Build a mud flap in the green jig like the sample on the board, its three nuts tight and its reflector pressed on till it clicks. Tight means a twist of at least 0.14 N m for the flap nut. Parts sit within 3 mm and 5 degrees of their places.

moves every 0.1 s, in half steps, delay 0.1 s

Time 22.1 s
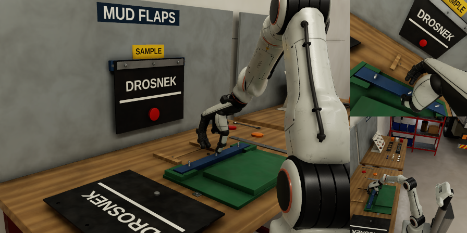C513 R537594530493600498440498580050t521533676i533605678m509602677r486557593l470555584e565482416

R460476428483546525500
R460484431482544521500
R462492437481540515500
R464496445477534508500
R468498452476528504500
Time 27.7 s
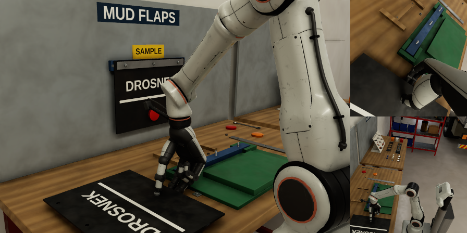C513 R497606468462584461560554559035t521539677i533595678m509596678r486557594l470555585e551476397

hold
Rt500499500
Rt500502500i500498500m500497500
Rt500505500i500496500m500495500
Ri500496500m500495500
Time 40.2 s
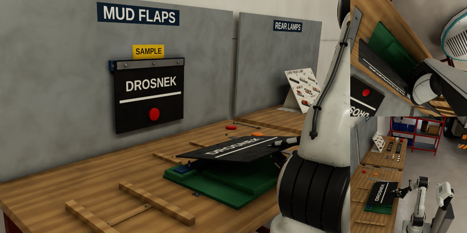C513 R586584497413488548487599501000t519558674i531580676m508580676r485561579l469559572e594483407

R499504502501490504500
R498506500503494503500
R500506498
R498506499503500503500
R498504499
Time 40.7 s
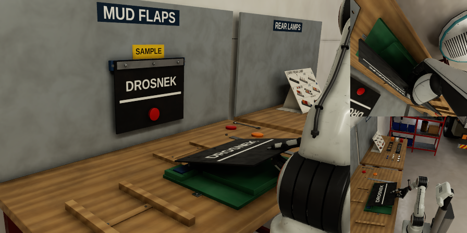C513 R586586497410488543486599500000t519558674i531580676m508580676r485561579l469559572e597486410

hold
hold
Rt507541478
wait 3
R500498498504502501500
R500498498506504501500
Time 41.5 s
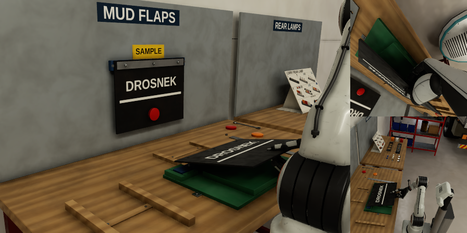C513 R586586497411488543486599500000t519559674i531580676m508580676r485561579l469559572e597486411

hold
hold
R498498499
hold
hold
R498498499504502501500
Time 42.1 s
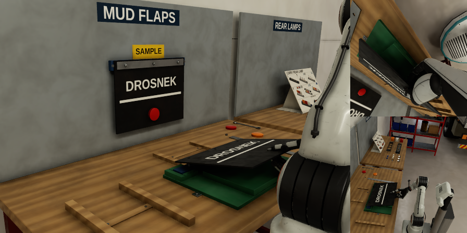C513 R586587497411488544487599502000t520558674i531580676m508580676r485561579l469559572e597486410

hold
R498498499504502501500
Rt507542477
R498496499505500503500
hold
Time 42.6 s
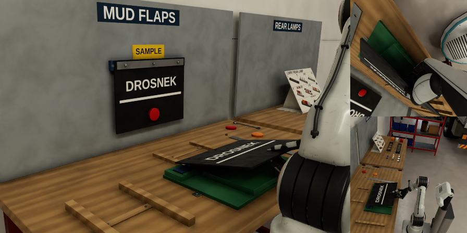C513 R586587497412488545488599503000t520558674i531580676m508580676r485561579l469559572e596485410

hold
R498496499504500501500
hold
R498496499507500502500
hold
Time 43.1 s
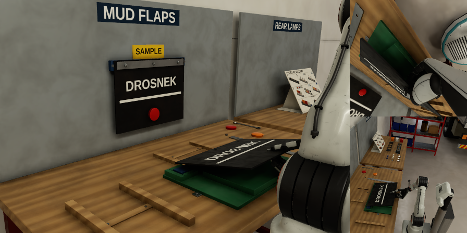C513 R586587497412488545489599504000t520559674i531580676m508580676r485561579l469559572e596485409

hold
R500496498
hold
hold
hold
R498498499
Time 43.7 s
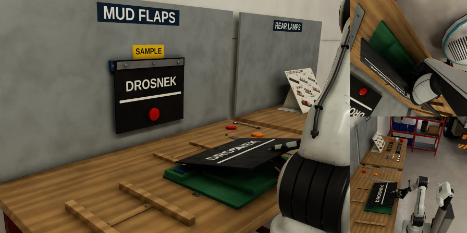C513 R586587497412488545489599506000t520559674i531580676m508580676r485561579l469559572e597485409

R498500499
R496502499502500501500
R496502499500502500500
R496502499500502500500
R496500499500500500500
Ri498481492m500482492
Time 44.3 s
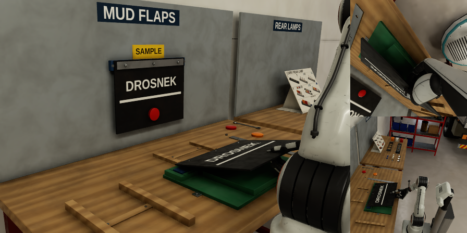C513 R586588497412489546490599504000t520559674i531580676m508580676r485561579l469559572e596485409

R498498500502500500500
hold
hold
hold
R498498499500500500500t502523491i499490497m499491496
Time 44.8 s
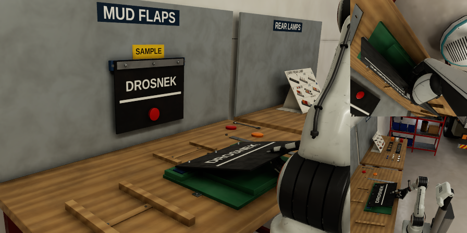C513 R585589497411492545492600503000t521558674i532581676m509580676r485561579l469559572e596485409

Rt500501500i500499500m500499500
R498496499t500499500i500501500m500501500
Rt500499500i500501500m500502500
Rt500499500i500502500m500502500
Rt500498500i500502500m500502500
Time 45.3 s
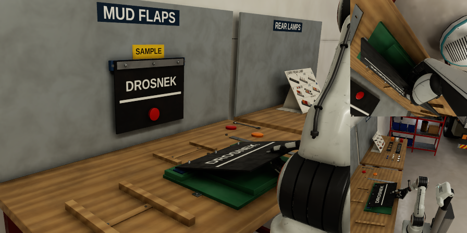C513 R586589497411492546493600503005t521556675i532583677m509582677r485561579l469559572e595485409

Rt500491500i500506500m500506500r500498505l501498505
Rt500490501i501508500m500507500
Rt500492502i501508501m500506501r501496506l501497508
Ri501506501m500503501r500498507l500499505
Rt501498501i501503501r500499506l500500504
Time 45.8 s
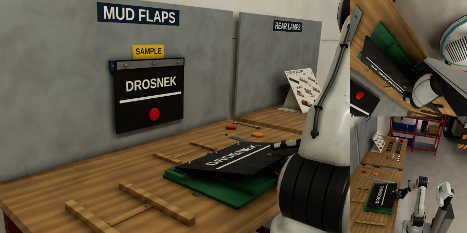C513 R586589497411492546492600503026t521546676i533595678m509592678r486557586l469556579e596485409

Rr500501505l501500502
Ri501499500m500497500r500500503l501500502
Ri500497500m500496500r500500503l501500502
Rm500495500l500500502
Ri499497500m500495500
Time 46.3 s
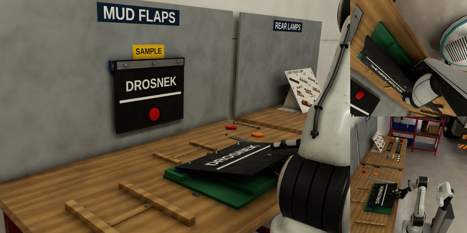C513 R586589497411492545492600503028t522545677i534595678m509592678r486557593l470556583e595485409

Rl501499501
Rm500496499
R498496499
R498494499500502500500
R502494493498506499500m499496499
R507496486497510495500
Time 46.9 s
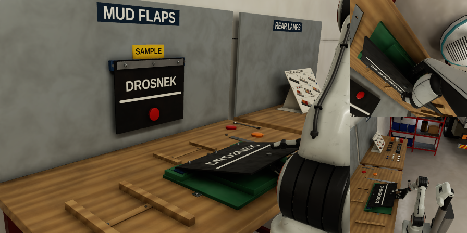C513 R586588497412492546493600503026t522545677i533593678m509590679r486557594l470555585e595484409

R510500481493514487500m499495498
R512504481489516480500
R508510484483516473500m500495497
R503514487478516468500
R498516492473516465500i500499500m501495498
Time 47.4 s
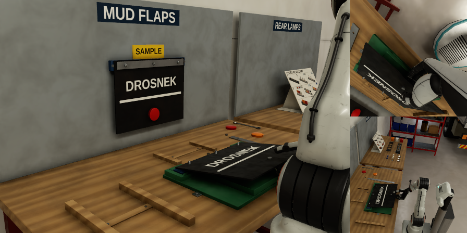C513 R589591493419512558509599492025t522545677i533593678m508590678r486557594l470555585e587479400

R495518495471514464500i500497500
R494518499468512463500i500496500m500495498
R495518503468510463500
R493518506469510464500
R491520506469508466500
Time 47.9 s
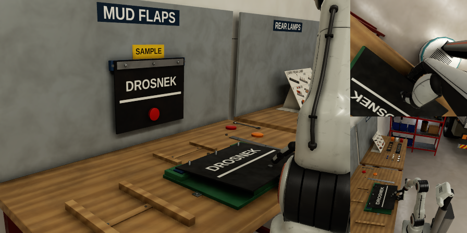C513 R589599493437553557539585464021t522545677i533586678m509587677r486557594l470555585e575474392

R491522506472506472500i501504501
R493522504481504480500i502509502m500503501
R498522499487502489500i503513504m500507503
R507524488490502494500t500502500i503515504m500509504
R517514477488502493500i503517505m501510505
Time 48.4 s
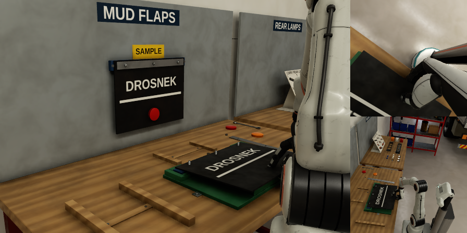C513 R589602493451572549551569449017t521541677i532578675m508582674r486557594l470555585e571474394

R523494470485500487500t500505499i504520505m501510505
R519450479483500482500m500501501
R511422485478500479500t500501500i499496499m500499500
R503422495479500481500t500499500i498492499m500497499
R500442498485500487500
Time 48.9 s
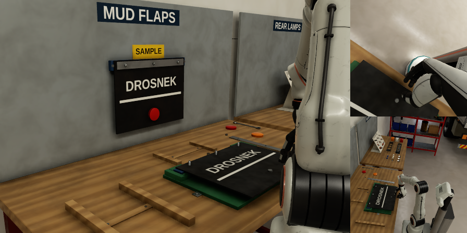C513 R594592487463584538560554440026t521545676i535594679m509591679r486557594l470555585e569473390

R500468498490500494500
R500488498
hold
R499502496498500500500
R499500496
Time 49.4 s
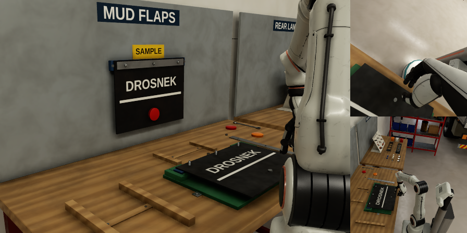C513 R595586487467588534562547437023t521544676i534589678m509589678r486557594l470555585e569473390

hold
Rt500498501i500503501m500499499
Rt500486503i499517503m499489492
Rt500465503i495538503m498474466
Rt500452500i490548498m499473442
Rt500456496i491539495m501488445
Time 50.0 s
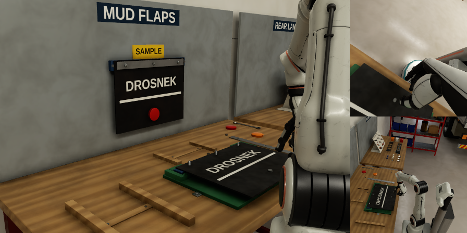C513 R595586487467588533562547437052t521519680i531619682m507567653r486557594l470555585e569473390

Ri493521494m502499471
Rm501500491
Ri498502499m500501494
Rt501499500
hold
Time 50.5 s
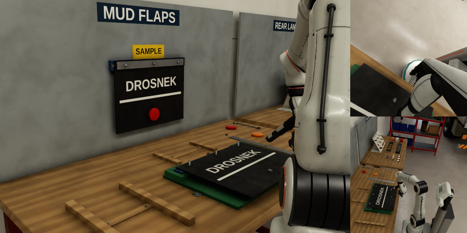C513 R595586487467588533562547437097t521485675i521644678m509561607r486557594l470555585e569473390

hold
R500496508502498500500t500505502i500495501
R500492518502496500500t500511502i500489501
R503488538506488499500t500513501i500491500
R507486560514478497500t500511500i500494499
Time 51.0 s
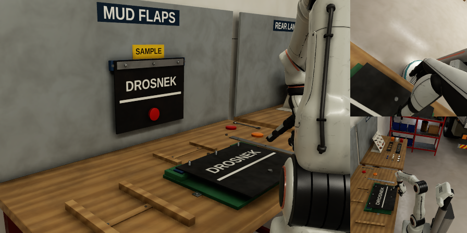C513 R595585490466588533564547439084t522493677i521635680m509562606r486557594l470555585e569473391

R510490582523468492500t499509499i500493499
R510498600529460491500t500511500i500490500
R511506613534454488500t500511500i500490500
R514514616537454485500t500512500i500489500
R515518618537454483500t500510500i500489499
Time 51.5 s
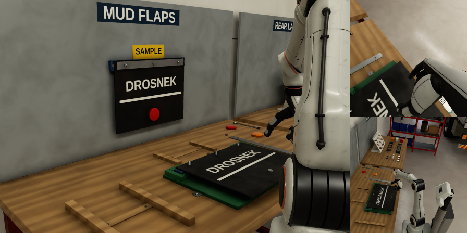C513 R597585516459583539583551477060t522510677i521622678m509562606r486557594l470555585e571476399

R513522618534456479500t500509498i500489492
R511524619531458474500t500509493i501488483
R510526617526460471500t500510485i502489481
R508528617519460469500t501508485i502491487
R508530617512460466500t500502492i501497495
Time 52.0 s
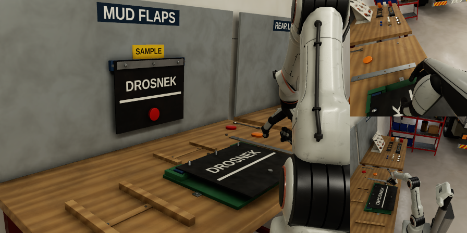C513 R600592548459581541591533525032t522528666i523601659m509562606r486557594l470555585e575483416

R507534620504460464500t501505492i500497499
R507536620495462462500t501505494
R506536608489466464500t501504495
R505534594490470467500t501502499
R504532582491474471500t500502500
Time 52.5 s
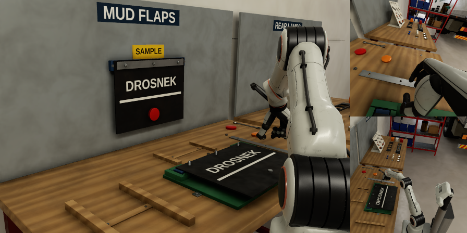C513 R603603578474594523582509557024t523534655i524597656m509562606r486557594l470555585e577503441

R504530567494480477500t500502500
R503522545498486484500
R502512526
R501504512503498497500
R500500502
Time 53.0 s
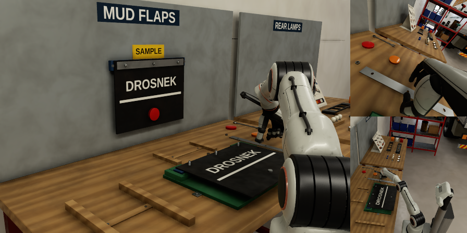C513 R604610591485598515573501568022t523536655i524597656m509562606r486557594l470555585e577524454

hold
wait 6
R501496498
hold
hold
hold
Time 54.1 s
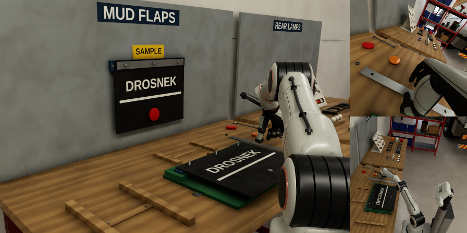C513 R604610591485598516573500568022t523536655i524597656m509562606r486557594l470555585e577524454

R501498496
R501502496
R502504493
R502508493
R502506493
R502506493
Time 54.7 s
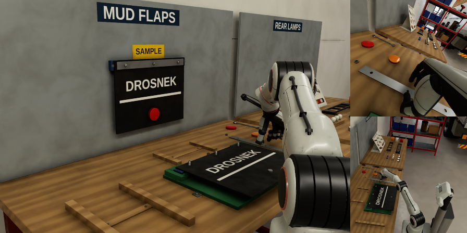C513 R605612590485598516573500568022t523536655i524597656m509562606r486557594l470555585e577524454

R501506496
R501508496
R500508498
R500508498
R500508498
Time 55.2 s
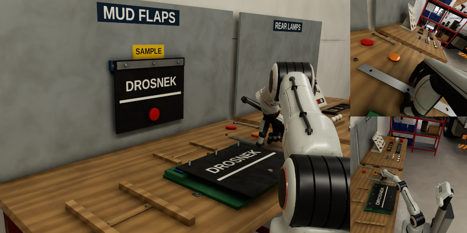C513 R605615590485598516573500568022t523536655i524597656m509562606r486557594l470555585e577525454

R501508496
R501508496
R500496498
R500496498
hold
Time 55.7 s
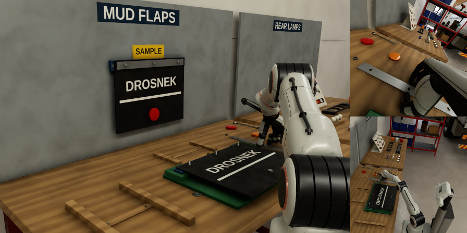C513 R605616590485598516573500568022t524536654i524597656m509562606r486557594l470555585e577525455

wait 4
R501498496t501505500i501495500
hold
Ri501495500
Rt500499500i500495500
Rt499497500i500495500
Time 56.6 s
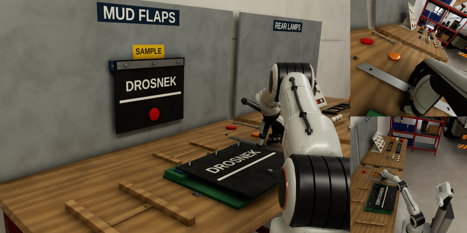C513 R605616590485598516573500568016t524540655i525592657m509562606r486557594l470555585e577525455

Ri500495500
R500498498t500498500i501495500
Ri500495500
Ri500495499
Rt501503500i500499499
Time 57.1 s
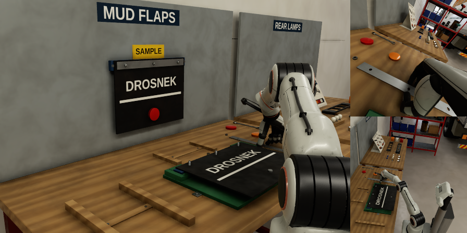C513 R605616590485598516573500568015t524537654i525585657m509562605r486557594l470555585e578525455

R500500498t501507499i501496498m500500498r500500498l500500499
Rm500500497r500501497l500501497
Rm500500496r500501496
Rt500506499i500495498m500500496r500501497l500501497
R500502498m500500497r500500497
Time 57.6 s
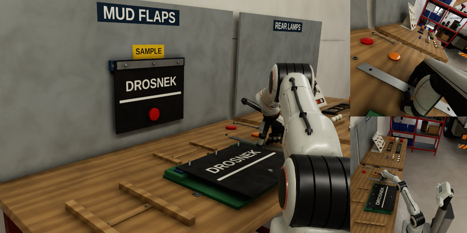C513 R605616590485598516573500568012t524540655i526585657m509562602r486558590l470556582e578525455

Rt501507498i501494497m500500497l500500498
R500502498t501508498i501493497r500501498l501500498
hold
Rt501509497i501492496m500501498r499501498l501500498
hold
Rt501510497i502491496m500500498r500501498l500501499
hold
R500500498t501511496i502490495m500500498r500501498l500501499
hold
R500500498500500498500t501513496i502489495m500501498r499500498l501500498
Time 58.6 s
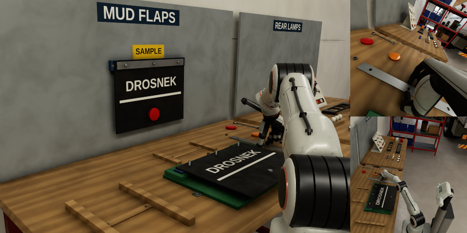C513 R605616590485598516573500568012t524540655i526585657m509562595r486559585l469558577e578525455

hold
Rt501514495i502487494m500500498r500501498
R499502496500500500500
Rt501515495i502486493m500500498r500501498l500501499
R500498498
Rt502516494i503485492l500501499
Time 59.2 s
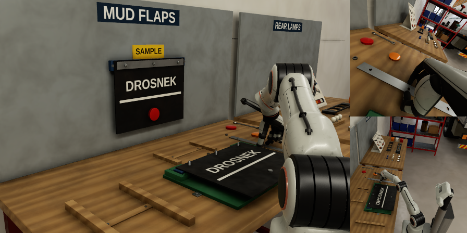C513 R605616590486598516573500568012t524540655i525585657m509563592r486560582l469559575e577525455

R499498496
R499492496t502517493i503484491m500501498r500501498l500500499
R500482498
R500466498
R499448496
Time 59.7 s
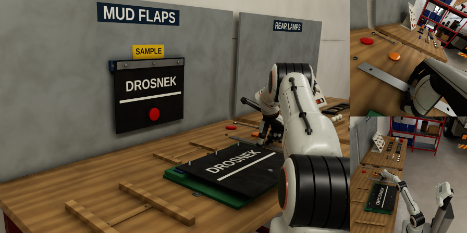C513 R605615590485598515573500568013t524540655i525585657m509564590r486561580l469559573e577525455

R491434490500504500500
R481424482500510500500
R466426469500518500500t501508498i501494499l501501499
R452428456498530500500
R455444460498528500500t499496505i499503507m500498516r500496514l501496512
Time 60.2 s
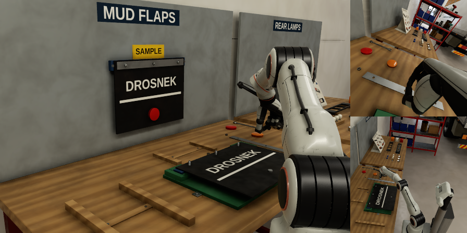C513 R600597585487598518580500560000t526555650i528571651m509564589r486561580l469560573e574515450

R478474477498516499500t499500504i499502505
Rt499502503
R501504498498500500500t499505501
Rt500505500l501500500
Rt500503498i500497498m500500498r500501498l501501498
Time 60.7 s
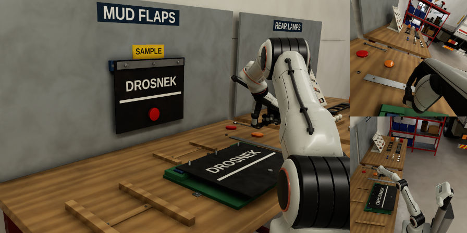C513 R595592582489598519586500551000t524556655i527574657m509562605r486557594l469555585e569510447

R501498498t500500499i500498499m500500497r500500497
R505502503500496500500t500493500i499506500m500500499r500500499l500500499
R512510507500492500500t500485501i498518500m500500502r500500501l500500501
R522518513500488500500t500482500i497522500r500500502
R528524520502484500500l500500501
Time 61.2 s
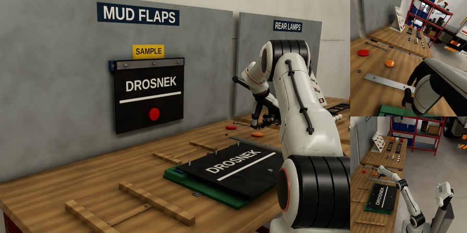C513 R597594583489598518584500555007t524546655i525586657m509562604r486557593l470556584e570511448

R530528523502482501500
R530530521502482501500
R525530519502486500500
R515530513502490500500
R510532506
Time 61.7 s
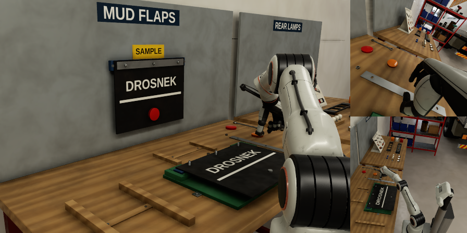C513 R604602589486598516574500567022t524536655i524597657m509562605r486557593l469556584e576519452

R504532501502498500500
R500528498
R500522498
R500514498
R500508498
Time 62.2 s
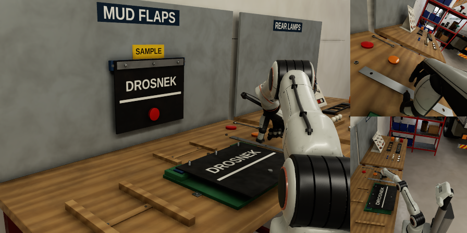C513 R605610590486598516573500568022t524536655i524597657m509562605r486557593l469556584e577523454

hold
hold
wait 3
R501498496
R501502496
R499504496500500502500
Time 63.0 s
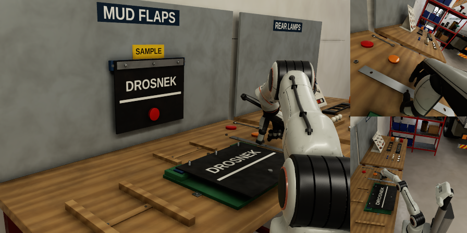C513 R605611590486598516573500568022t524536655i524597657m509562605r486557593l469556584e577523454

R499506496
R499506496
R500508498
R500508498
R501506498
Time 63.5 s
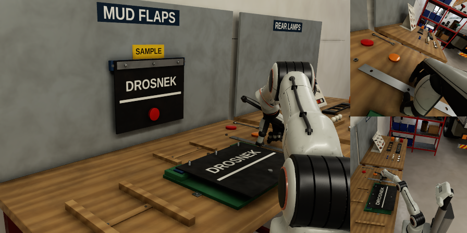C513 R605614590485598516573500568022t524536655i524597657m509562605r486557593l469556584e577524454

R501506496
R500506498
R500508498
R500506498
R500498498
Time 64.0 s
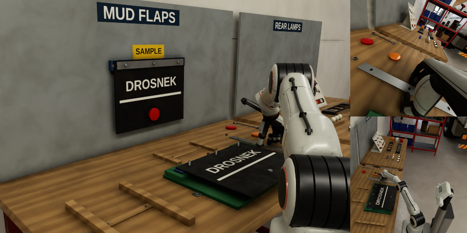C513 R605616590485598516573500568022t524536654i524597656m509562605r486557593l469556584e577525455

hold
hold
R501498496
hold
hold
Rt499501500i500499500
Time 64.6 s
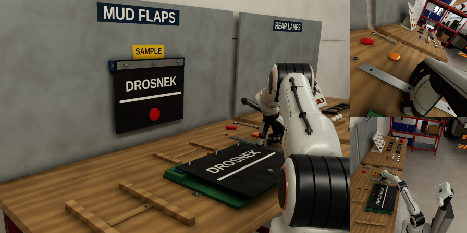C513 R605616590485598516573500568021t524537655i524597656m509562605r486557593l469556584e577525455

Rt500506500i501495500
hold
Ri501495500
Rt500497500i500495500
R500498498i500495500
Ri501495500
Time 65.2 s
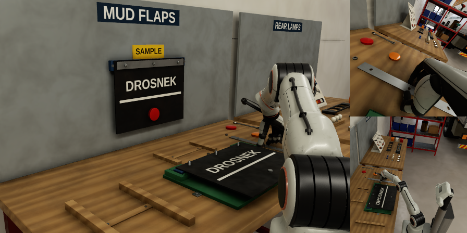C513 R605616590485598516573500568014t524540655i525590657m509562605r486557593l469556584e577525455

Ri501495500
Ri501495500
Rt500505499i500497498
Rt500506499i500498498m500500498r500500498l501500498
Rt500507499i500497498m500500496r500500497l501500497
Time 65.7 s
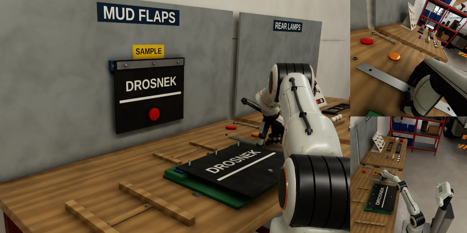C513 R605616590485598516573500568013t524539654i526585656m509562605r486557593l469556584e577525455

R500500498t501507499m500500496r500500496
Ri501494498m500500496r500501497l500501497
Rt501507498m500500497r500501497
R500502498i501493497m500500497r500501497l500501498
Rt501508498i501492497
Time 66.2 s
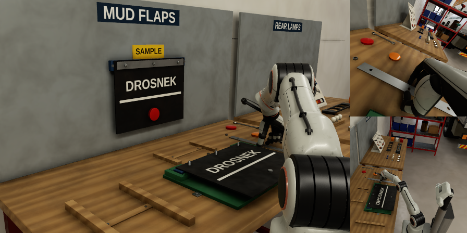C513 R605616590485598516573500568012t524541655i525586657m509562598r486558588l470557579e577525455

Rt501509497m500500498r499501498l500500498
hold
Rt501510497i502491496m500500498r500501498
hold
Rt501511496i502490495m500501498l501501499
hold
Rt501513495i502488494m500500498r499500498l501501498
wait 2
R500498498t501514495i502487494m500501499r500501498l500500499
R500496498
R499492496t501516494i502486493m500501498l500501499
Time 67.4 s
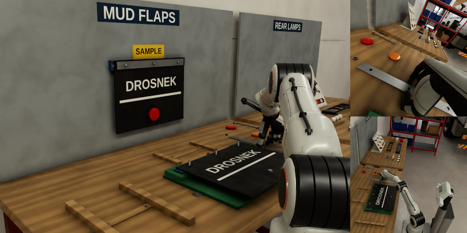C513 R605616590485598516573500568012t524541655i526585657m509563593r486559583l469558575e577525455

R499488496
R500482498t502517493i503484492m500500498r500501498l501501499
R500476500
R501472498
R501470498
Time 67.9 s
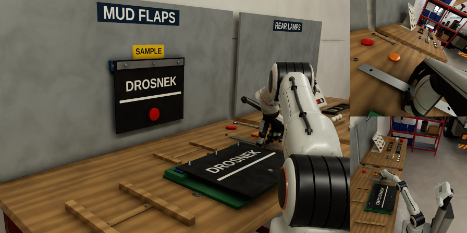C513 R604613590485598516573500568012t524541656i525585657m509564590r486561580l469559573e577524454

R501472498i503484491m500501499l500500499
R499476496
R499484496
hold
hold
